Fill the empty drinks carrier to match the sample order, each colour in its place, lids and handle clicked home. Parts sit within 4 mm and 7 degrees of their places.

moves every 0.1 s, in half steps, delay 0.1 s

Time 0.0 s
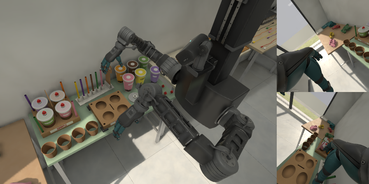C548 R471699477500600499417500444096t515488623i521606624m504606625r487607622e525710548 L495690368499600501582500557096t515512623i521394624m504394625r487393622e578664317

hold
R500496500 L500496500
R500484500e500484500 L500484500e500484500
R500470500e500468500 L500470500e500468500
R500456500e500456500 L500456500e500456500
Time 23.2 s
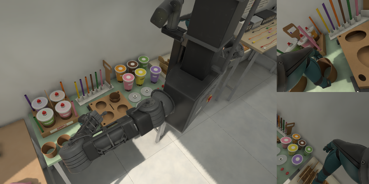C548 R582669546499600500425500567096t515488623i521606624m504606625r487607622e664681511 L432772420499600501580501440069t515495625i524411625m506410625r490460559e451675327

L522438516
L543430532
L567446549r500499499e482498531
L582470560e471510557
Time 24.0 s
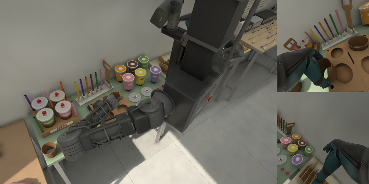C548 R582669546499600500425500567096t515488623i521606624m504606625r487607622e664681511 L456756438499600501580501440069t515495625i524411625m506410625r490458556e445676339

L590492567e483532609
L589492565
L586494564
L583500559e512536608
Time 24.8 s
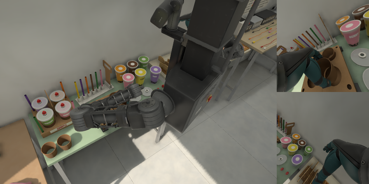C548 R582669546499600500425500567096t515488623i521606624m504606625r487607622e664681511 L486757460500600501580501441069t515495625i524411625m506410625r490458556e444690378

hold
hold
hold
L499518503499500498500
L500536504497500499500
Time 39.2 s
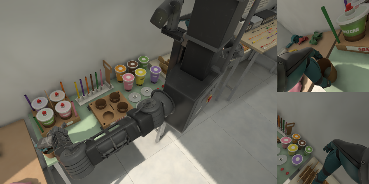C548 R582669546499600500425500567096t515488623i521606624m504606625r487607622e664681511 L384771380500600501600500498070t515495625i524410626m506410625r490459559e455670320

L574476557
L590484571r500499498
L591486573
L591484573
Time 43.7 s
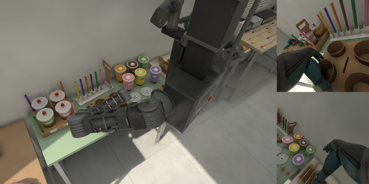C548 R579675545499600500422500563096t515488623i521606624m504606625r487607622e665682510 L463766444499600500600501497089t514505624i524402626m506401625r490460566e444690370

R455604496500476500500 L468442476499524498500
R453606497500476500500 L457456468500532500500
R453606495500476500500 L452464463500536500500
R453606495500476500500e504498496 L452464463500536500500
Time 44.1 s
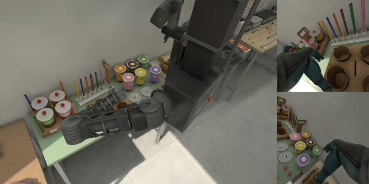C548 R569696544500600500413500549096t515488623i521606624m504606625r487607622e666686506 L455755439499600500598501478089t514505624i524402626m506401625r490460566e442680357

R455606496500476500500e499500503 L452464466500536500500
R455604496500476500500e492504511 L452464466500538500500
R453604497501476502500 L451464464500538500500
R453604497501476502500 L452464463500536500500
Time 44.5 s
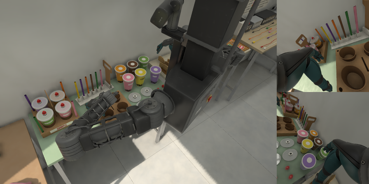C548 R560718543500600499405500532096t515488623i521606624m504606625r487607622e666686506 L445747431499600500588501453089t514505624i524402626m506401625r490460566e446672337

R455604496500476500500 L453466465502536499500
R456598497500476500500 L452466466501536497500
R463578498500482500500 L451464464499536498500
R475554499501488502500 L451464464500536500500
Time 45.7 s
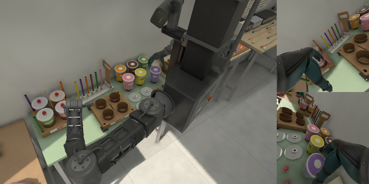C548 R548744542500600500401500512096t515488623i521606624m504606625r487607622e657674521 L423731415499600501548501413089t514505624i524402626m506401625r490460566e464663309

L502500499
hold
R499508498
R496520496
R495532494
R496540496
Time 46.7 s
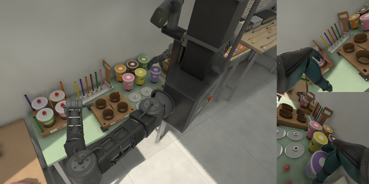C548 R547753541500600500401500512096t515488623i521606624m504606625r487607622e650665527 L424731415499600501549501413089t514505624i524402626m506401625r490460566e464664309

R502502499500500500500
hold
Rt500505501i500495501m500495500r500495500
hold
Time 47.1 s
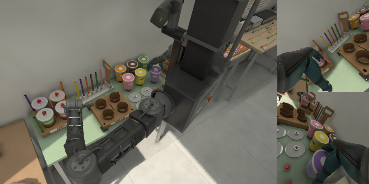C548 R547754541499600500401499511096t515488623i521606624m504606625r487607622e649664528 L424731415499600501549501413089t514505624i524402626m506401625r490460566e464664309

Rt500505501i500493501m500495500r500495500
Rt500506500i500495500m500495500r500495500
Rt500506500i500495500m500495500r500495500
Rt500500501i500501500m500495500r500495500
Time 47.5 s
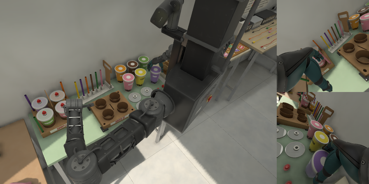C548 R547754541499600500401499511089t515494624i521598626m504600625r488600622e649664528 L424731415499600501549501413089t514505624i524402626m506401625r490460566e464663309

Rm500495500r500495500
Rm500495500r500495500
Rt500509501i500495501m500499500
Rt501524502i500487501m500496500
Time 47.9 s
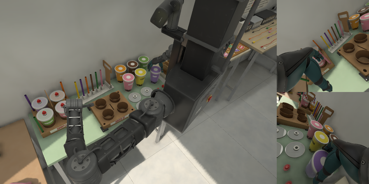C548 R547754541499600500401499511089t515493624i521599625m504595625r488593622e649664528 L423731415499600501549501413089t514505624i524402626m506401625r490460566e464663309

Rt501537500i499480501m500491500r500495500
Rt501538499i499479501m500488500r500494500
R498500501i499479501m500487499r501493500
Rt500536498r501493500
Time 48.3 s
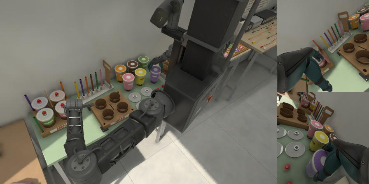C548 R547754541499600500401499511082t516499625i521595626m504595625r487592621e649664528 L424731415499600501549501413089t514505624i524402626m506401625r490460566e464664309

R499496503
R500488500t499536498r501493500
R500484500
hold
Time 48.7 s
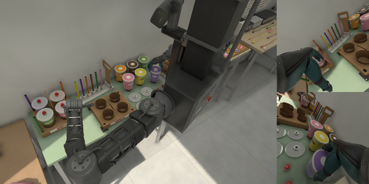C548 R547754541500600500401500511081t516499625i522595626m503595625r487591621e650665527 L423731415499600501549501413089t514505624i524402626m506401625r490460566e464664309

hold
R498494501
hold
hold
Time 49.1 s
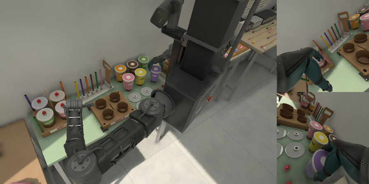C548 R547752541499600500401499511081t516499625i522595626m503595625r487591621e652667526 L423731415499600501549501413089t514505624i524402626m506401625r490460566e464664309

R499496503t498536499i499479501m502487500
R500496504e503508496
R502498504e508524489
Re512536485
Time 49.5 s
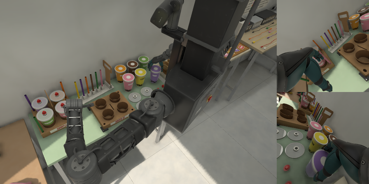C548 R547752541499600500401499511081t515498625i522595626m504595625r487591621e652667526 L423731415499600501549501413089t514505624i524402626m506401625r490460566e464664309

R501496502e515554477
Re517564471
R501498502e513570469
Re510572466
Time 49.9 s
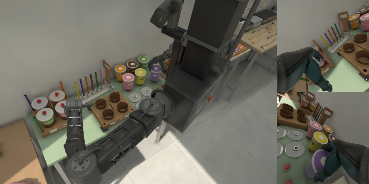C548 R547752541499600500401499511081t515498625i522595626m504595625r487591621e655677521 L423731415499600501549501413089t514505624i524402626m506401625r490460566e464664309

Re504572464
R501498502502502499500e501572462
Re496570462
Re491570460
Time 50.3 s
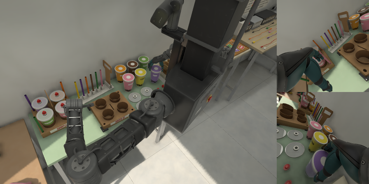C548 R547752541499600500401499511081t515498625i522594626m505595625r487591621e657692514 L423731415499600501549501413089t514505624i524402626m506401625r490460566e464664309

R500496500500500500500e486568460
R500492500e484560463
R500474500e489530483
R498448501
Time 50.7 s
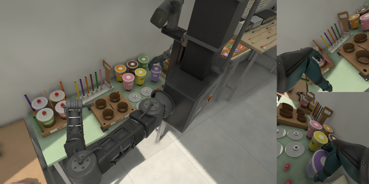C548 R547752541499600500401499511081t515498625i522594626m505595625r487591621e654706506 L423731415499600501549501413089t514505624i524402626m506401625r490460566e464664309

R498420501
R495400498
R487390488
R477392476t501537498i497480500m500488499r502493500
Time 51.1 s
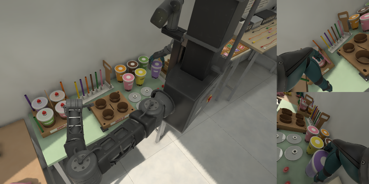C548 R547738541499600500401499511081t515498625i522594626m505595625r487591621e654704508 L424731415499600501549501413089t514505624i524402626m506401625r490460566e464664309

R463408458
R451426442
R442452429e460470554
R435474421498502501500e445492546
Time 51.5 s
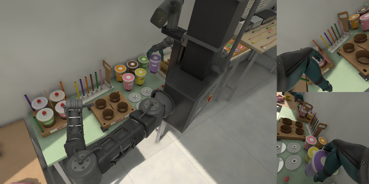C548 R540719532500600501401500511081t515498625i521594625m504594625r488591621e649697518 L424731415499600501549501413089t514505624i524402626m506401625r490460566e464664309

R433494415e429514538
R431502416e415540527
R427506418500500500500
R424506420
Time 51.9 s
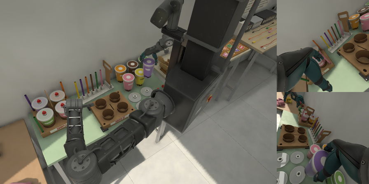C548 R526717515500600500401500512081t516498625i521594625m504594625r488591621e636699526 L424731415499600500549501413089t514505624i524402626m506401625r490460566e464664309

R420508422498500501500t499536499r501494500
R418508427
R414508431
R409508436
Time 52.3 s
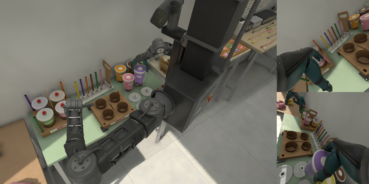C548 R511719498500600500401500512081t516498625i521594625m504594625r488591621e611712525 L424731415499600500549501413089t514505624i524402626m506401625r490460566e464664309

R408508441
R405508445
R401508451
R399508455
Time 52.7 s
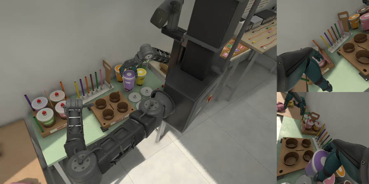C548 R492721485500600500401500512081t516498625i521594625m504594625r488591621e588717520 L424731415499600500549501413089t514505624i524402626m506401625r490460566e464664309

R398508457t498537499i499481501
R399508459
R399508459
R399512459
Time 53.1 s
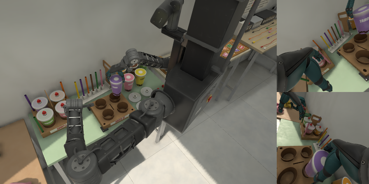C548 R471723475501600500401501511081t515498625i521594625m504594625r488591621e568716512 L424731415499600500549501413089t514505624i524402626m506401625r490460566e464664309

R405524458
R416534462
R442538469
R466530481
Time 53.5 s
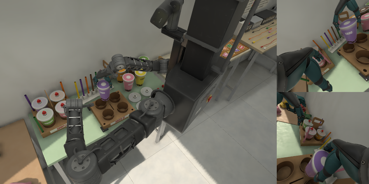C548 R452728466501600500401501511081t515498625i521594626m504594625r488591621e553713502 L423731415499600501549501413089t514505624i524402626m506401625r490460566e464664309

R485518492
R496506500500502500500
hold
hold
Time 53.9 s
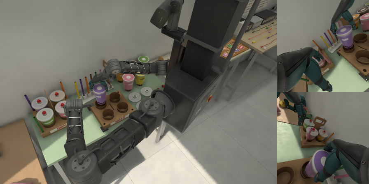C548 R447732463500600500401500512081t514498625i521594626m504595625r488591621e551713498 L424731415499600501549501413089t514505624i524402626m506401625r490460566e464664309

hold
hold
R499496503
R497494504
hold
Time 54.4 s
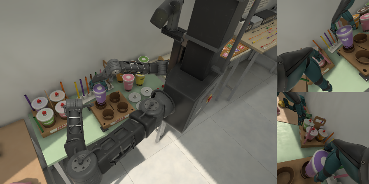C548 R447732463500600500401500512081t514498625i521594626m504595625r488591622e551714498 L424731415499600501549501413089t514505624i524402626m506401625r490460566e464664309

R498496501
hold
hold
R497502495501500502500
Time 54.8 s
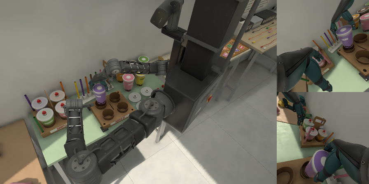C548 R447732464500600500401500512081t514498625i521594626m504595625r488591621e551713498 L424731415499600501549501413089t514505624i524402626m506401625r490460566e464664309

R495510485504500503500t500536499
R495526482
R499540489503500501500
R501550497
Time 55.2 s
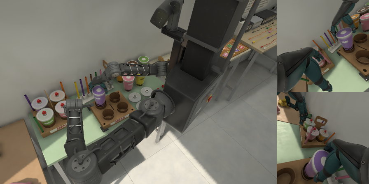C548 R446737461499600502401499512081t515498625i521594626m504594625r488591622e551715496 L423731415499600501549501413089t514505624i524402626m506401625r490460566e464664309

R500552500
R500546500e511508499
R500538500
R498522501
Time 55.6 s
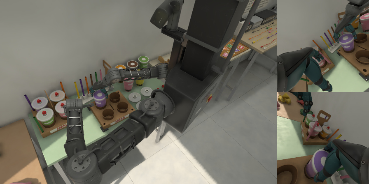C548 R446747461499600502401499512081t515498625i521594626m504594625r488591622e553717496 L424731415499600501549501413089t514505624i524402626m506401625r490460566e464664309

R500510500
hold
hold
R498498501
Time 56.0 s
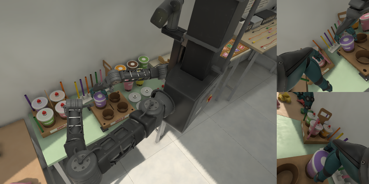C548 R446749461499600502401499512081t514498625i521594626m504594625r488591622e554718495 L424731415499600501549501413089t514505624i524402626m506401625r490460566e464664309

R499504503
R497512504
hold
R498506501t500527500i499485501m501491500r500495500
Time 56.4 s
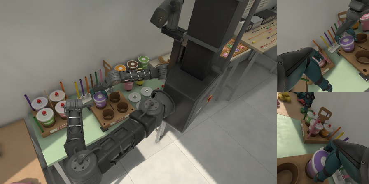C548 R446751461499600502401499512081t514498625i521594626m504594625r488591622e554718495 L424731415499600501549501413089t514505624i524402626m506401625r490460566e464664309

Rt500509501i500495501m500497500r500498500
R501500502t500499500i500501500m500501500r500501500
Rt500497500i500503500m500503500r500504500
Rt500496500i500504500m500505500r500505500
Rt500493499i500507500m500511500r501513500
Rt500494498i500506499m500509500r500510500
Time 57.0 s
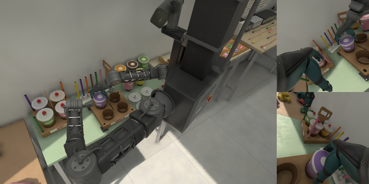C548 R446751462499600502401498512092t515492624i521599625m504599625r487596622e554718495 L423731415499600501549501413089t514505624i524402626m506401625r490460566e464664309

Rt500497499i500505499r500507500
Rr500503500
hold
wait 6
R500478500
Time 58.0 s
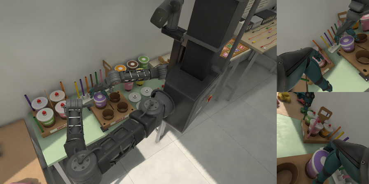C548 R446751462499600502401499512096t515488623i521606624m504607625r488607622e554719495 L423731415499600501549501413089t514505624i524402626m506401625r490460566e464664309

R504456503500498500500
R526452525500496500500
R555468551500494500500
R578484570500492500500
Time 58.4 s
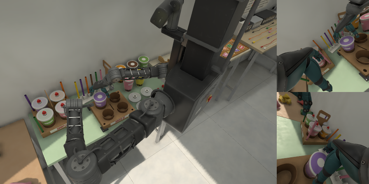C548 R448745463499600502401498511096t515488623i521606624m504607625r488607622e555717498 L423731415499600501549501413089t514505624i524402626m506401625r490460566e464664309

R585494576499492498500
R586500578499492498500e591500564
R586502578499490498500
R586502578499490498500
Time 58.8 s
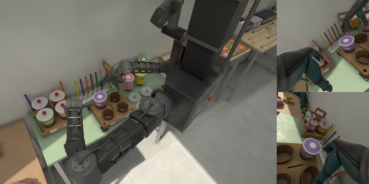C548 R464743479499600502400499505096t515488623i521606624m504607625r488607622e572719511 L423731415499600501549501413089t514505624i524402626m506401625r490460566e464664309

R584500578499492498500
R581500580499492498500
R579500586499490498500
R576500589498490501500
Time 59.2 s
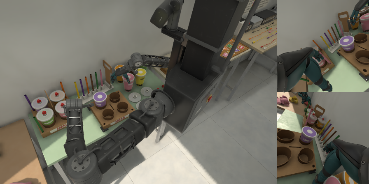C548 R481743495499600502400499499096t515488623i521606624m504607625r488607622e592716521 L423731415499600501549501413089t514505624i524402626m506401625r490460566e464664309

R573500591498492501500
R566498595499492498500
R561498599499492498500
R556498602500490500500
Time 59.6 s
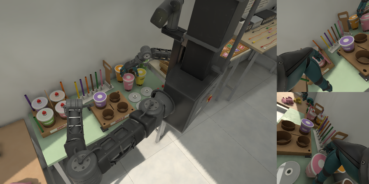C548 R496744514499600501400499492096t515488623i521606624m504607625r488607622e610709527 L424731415500600501549501413089t514505624i524402626m506401625r490460566e464664309

R554498603500490500500
R550498604500492500500
R547498606500492500500
R545498607500492500500
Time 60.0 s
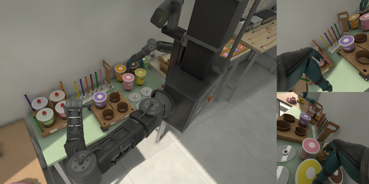C548 R507743536499600501401499485096t515488623i521606624m504607625r488607622e621701530 L424731415499600501549501413089t514505624i524402626m506401625r490460566e464664309

R547498606500492500500
R547498606500492500500
R544498601499492498500
R534498581500492500500
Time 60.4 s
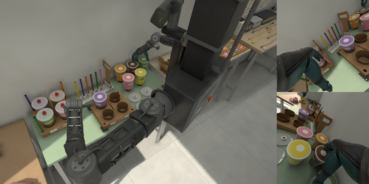C548 R516743558499600500402499479096t515488623i521606624m504607625r488607622e623697532 L424731415499600501549501413089t514505624i524402626m506401625r490460566e464664309

R523498555
R513500527502498499500 L500500500
R505500509
hold
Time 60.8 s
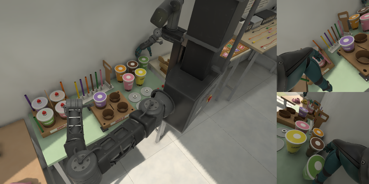C548 R521743571499600500403498475096t515488623i521606624m504607625r488607622e621696533 L424731415499600501549501413089t514505624i524402626m506401625r490460566e464664309

hold
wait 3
R500502500
hold
hold
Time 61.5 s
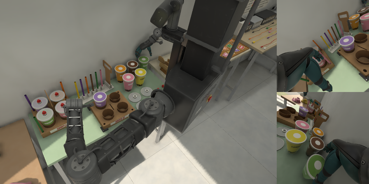C548 R521743571499600500403499475096t515488623i521606624m504607625r488607622e621696533 L423731415499600501549501413089t514505624i524402626m506401625r490460566e464664309

hold
R501514497
R502528495498498501500
R502540495
R501540497500500500500
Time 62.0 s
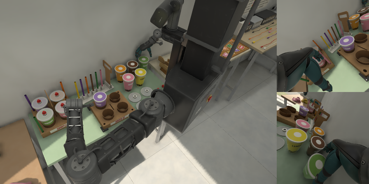C548 R521746571499600500403499475096t515488623i521606624m504607625r488607622e621697532 L423731415499600501549501413089t514505624i524402626m506401625r490460566e464664309

R501536502
R501528502
R500516500
hold
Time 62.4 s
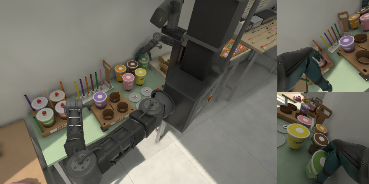C548 R521753570499600499403499475096t515488623i521606624m504607625r488607622e620700531 L423731415499600501549501413089t514505624i524402626m506401625r490460566e464664309

hold
Rt500510501i500495501m500495500r500495500
hold
Rt500508501i500493501m500495500r500496500
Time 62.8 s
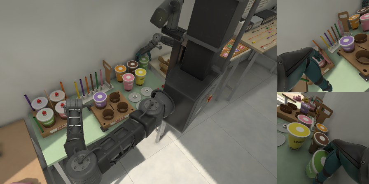C548 R521754570499600500403499475094t515494624i521602625m504604625r488603622e620700531 L423731415499600501549501413089t514505624i524402626m506401625r490460566e464664309

Rt500501500i500495500m500495500r500496500
Ri500495500m500495500r500496500
Ri500501500m500495500r500496500
Rm500495500r500496500
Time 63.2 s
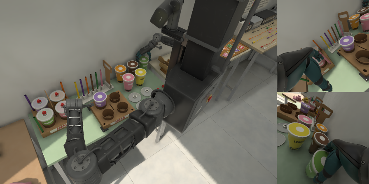C548 R521754570499600500403499475086t515495624i521597625m504597625r488598622e620700531 L423731415499600501549501413089t514505624i524402626m506401625r490460566e464664309

Rm500495500r500496500
Rt500504501i500499500m501500500r500495500
Rt500518502i499491501m500497500
Rt501532500i499484502m500492500
Rt502540497i499479501m500487499r500495500
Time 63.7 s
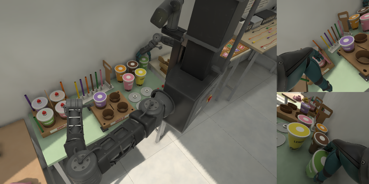C548 R521754570499600500403499475082t515498625i521596626m504596625r488593622e620700531 L424731415499600501549501413089t514505624i524402626m506401625r490460566e464664309

Rr500494500
Rt501537497i499478501m501486499r500493500
R500498500
R500490500
